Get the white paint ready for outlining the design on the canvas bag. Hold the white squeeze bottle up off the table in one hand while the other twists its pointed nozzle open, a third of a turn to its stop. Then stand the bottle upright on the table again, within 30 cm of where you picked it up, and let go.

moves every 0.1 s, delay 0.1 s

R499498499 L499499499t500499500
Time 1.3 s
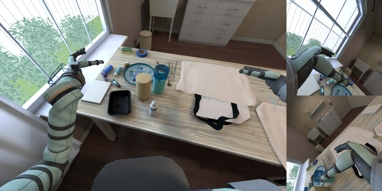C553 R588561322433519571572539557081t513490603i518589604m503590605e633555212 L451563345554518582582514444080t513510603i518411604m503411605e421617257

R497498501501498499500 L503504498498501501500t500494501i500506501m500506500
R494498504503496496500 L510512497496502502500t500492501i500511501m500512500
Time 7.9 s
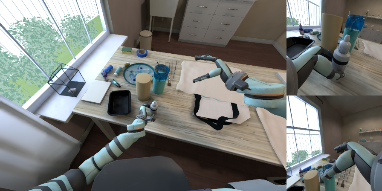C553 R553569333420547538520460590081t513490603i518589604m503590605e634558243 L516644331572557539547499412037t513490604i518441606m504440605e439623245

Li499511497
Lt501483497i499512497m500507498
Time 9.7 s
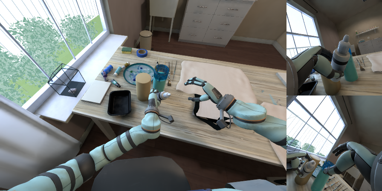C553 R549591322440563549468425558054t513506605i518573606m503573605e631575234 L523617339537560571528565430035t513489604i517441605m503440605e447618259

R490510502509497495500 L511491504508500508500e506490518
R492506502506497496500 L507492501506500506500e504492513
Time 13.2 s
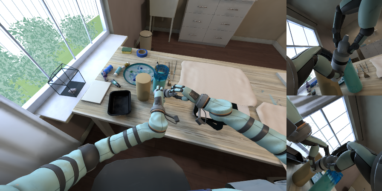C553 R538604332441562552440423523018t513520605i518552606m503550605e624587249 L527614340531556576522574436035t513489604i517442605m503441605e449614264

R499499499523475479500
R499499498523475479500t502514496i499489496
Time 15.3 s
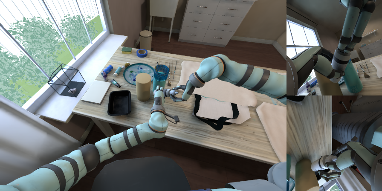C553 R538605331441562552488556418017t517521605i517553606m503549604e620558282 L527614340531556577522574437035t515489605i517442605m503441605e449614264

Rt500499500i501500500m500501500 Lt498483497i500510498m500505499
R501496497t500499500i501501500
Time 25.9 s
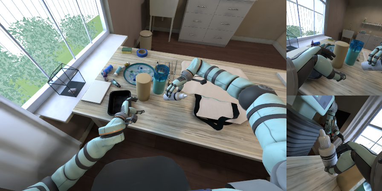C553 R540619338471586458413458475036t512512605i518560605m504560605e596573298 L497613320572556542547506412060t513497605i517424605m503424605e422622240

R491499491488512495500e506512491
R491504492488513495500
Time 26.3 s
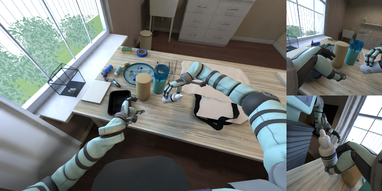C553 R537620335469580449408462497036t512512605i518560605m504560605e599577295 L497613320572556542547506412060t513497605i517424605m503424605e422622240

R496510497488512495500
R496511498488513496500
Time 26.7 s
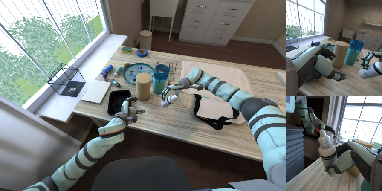C553 R535625334463572441407470521036t512512605i518560605m504560605e600582292 L497613320572556542547506412060t513497605i517424605m503424605e422622240

R499511498489513495500
R499511499489513496500
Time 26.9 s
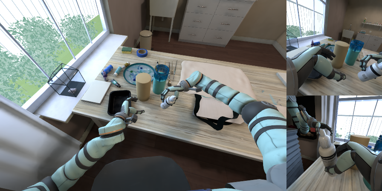C553 R535628333459567438409478536036t512512605i518560605m504560605e601584290 L497613320572556542547506412060t513497605i517424605m503424605e422622240

R499511499489513496500
R499511499489513495500
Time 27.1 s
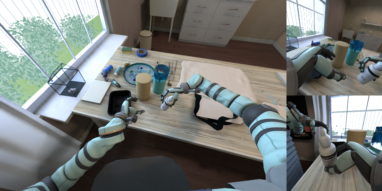C553 R535631333455562436413484546035t513512605i518560605m504560605e601586288 L497613320572556542547506412060t513497605i517424605m503424605e422622240

R500512499489512495500
R500515499490511496500
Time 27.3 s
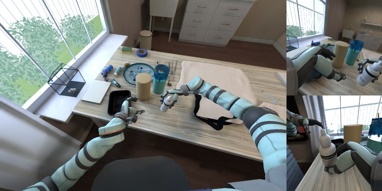C553 R534633333451559436417492556035t513512605i518560605m504560605e602587286 L497613320572556542547506412060t513497605i517424605m503424605e422622240

R499517499493509497500
R499517499
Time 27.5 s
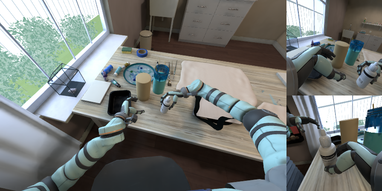C553 R534637333447555435422498562035t513512605i518560605m504560605e601589285 L497613320572556542547506412060t513497605i517424605m503424605e422622240

R499515498499501500500
R499510499
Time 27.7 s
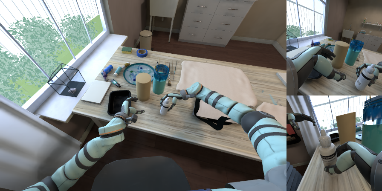C553 R534640333446555436423500564035t513512605i518560605m504560605e601590285 L497613320572556542547506412060t513497605i517424605m503424605e422622240

R499505499
R499501499
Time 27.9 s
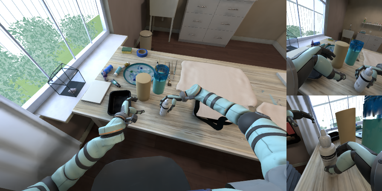C553 R534644333446554436423500564035t513512605i518560605m504560605e599592285 L497613320572556542547506412060t513497605i517424605m503424605e422622240

hold
hold
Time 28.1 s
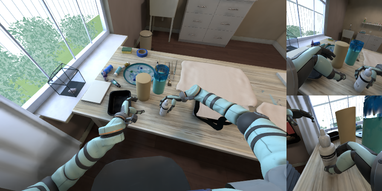C553 R534644333446554436423500564035t514512605i518560605m504560605e599592286 L497613320572556542547506412060t513497605i517424605m503424605e422622240

Rt500517497i499490498
R500499499t500513498i499493499m500496499
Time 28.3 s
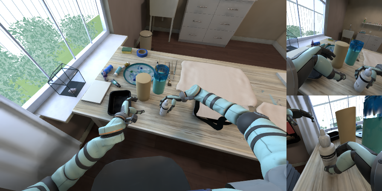C553 R534644333446554436423500564035t514512605i518560605m504560605e599592286 L497613320572556542547506412060t513497605i517424605m503424605e422622240

Rt500504500i500497500m500499500
R500500499t500499500i501500500m500501500
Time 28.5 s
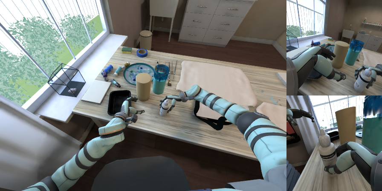C553 R534644333446554436423500564036t514512605i518561605m504560605e599592286 L497613320572556542547506412060t513497605i517424605m503424605e422622240

R500500500t500499500i500501500m500501500
Rt500498500i500502500m500502500
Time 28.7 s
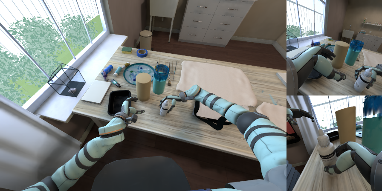C553 R534644333446554436423500564038t514510605i518562606m504561606e599592286 L497613320572556542547506412060t513497605i517424605m503424605e422622240

R501498501t500498500i500502500m500503500
R502496502t499495500i500507500m500507500
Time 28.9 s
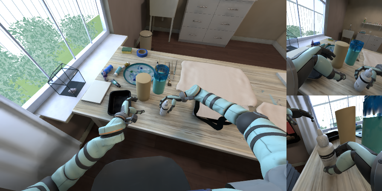C553 R534644334446554436423500564041t514509605i518563606m504562606e598592286 L497613320572556542547506412060t513497605i517424605m503424605e422622240

R503494504t499491500i500512500m500513500
R506492506t499487500i500516500m500516500
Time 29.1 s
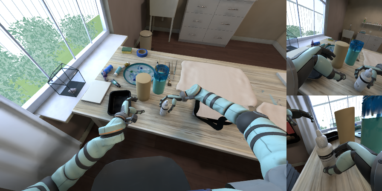C553 R535643335446554436423500564051t513505605i518569606m504569606e598591286 L497613320572556542547506412060t513497605i517424605m503424605e422622240

R510488511t500485499i500517500m500518500
R513483516t500489498i500514498m500515499
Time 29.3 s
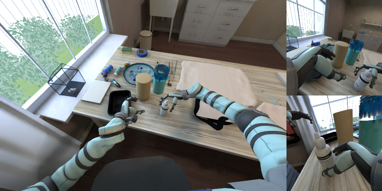C553 R537642336446554436423500564067t513498605i518578606m504577606e598591287 L497613320572556542547506412060t513497605i517424605m503424605e422622240

R516481519
R517481520
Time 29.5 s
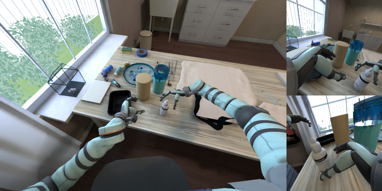C553 R541637342446554436423500564081t513490603i518587604m504588605e597587291 L497613320572556542547506412060t513497605i517424605m503424605e422622240

R515482517m500502500
R512484514
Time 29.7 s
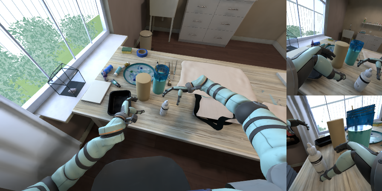C553 R545634346446554436423500564081t513490603i518589604m504589605e595584294 L497613320572556542547506412060t513497605i517424605m503424605e422622240

R508488510
R505492506
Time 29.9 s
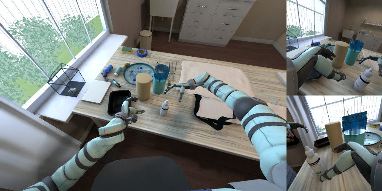C553 R547631349446554436423499564081t513489603i518589604m504590605e594582296 L497613320572556542547506412060t513497605i517424605m503424605e422622240

R502495503
R500497500
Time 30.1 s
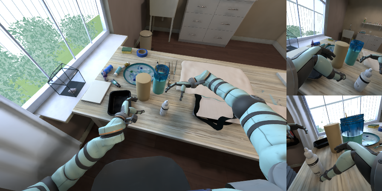C553 R548631350446554436423500564081t513489603i518589604m504590605e593581297 L497613320572556542547506412060t513497605i517424605m503424605e422622240

hold
hold
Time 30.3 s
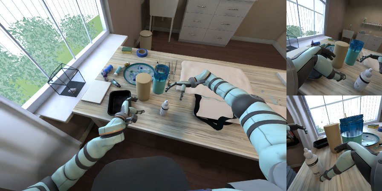C553 R548631350446554436423500564081t513489603i518589604m504590605e593581297 L497613320572556542547506412060t513497605i517424605m503424605e422622240

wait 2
R499499499
hold
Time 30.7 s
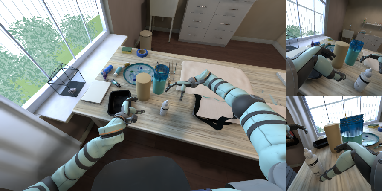C553 R548631350446554436423500564081t513489603i518589604m504590605e593581297 L497613320572556542547506412060t513497605i517424605m503424605e422622240

hold
hold
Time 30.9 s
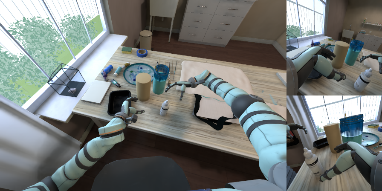C553 R548631350446554436423500564081t513489603i518589604m504590605e592581297 L497613320572556542547506412060t513497605i517424605m503424605e422622240

hold
hold
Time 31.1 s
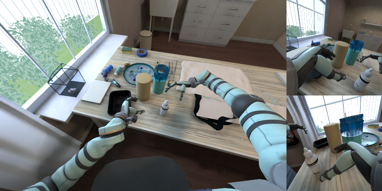C553 R548631350446554436423500564081t513489603i518589604m504590605e592581297 L497613320572556542547506412060t513497605i517424605m503424605e422622240

hold
hold
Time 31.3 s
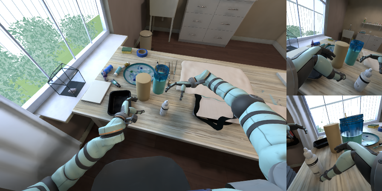C553 R548631350446554436423500564081t513489603i518589604m504590605e592581297 L497613320572556542547506412060t513497605i517424605m503424605e422622240

hold
hold
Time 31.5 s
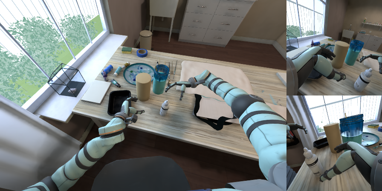C553 R548631350446554436423500564081t513489603i518589604m504590605e592581297 L497613320572556542547506412060t513497605i517424605m503424605e422622240

hold
hold
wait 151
done
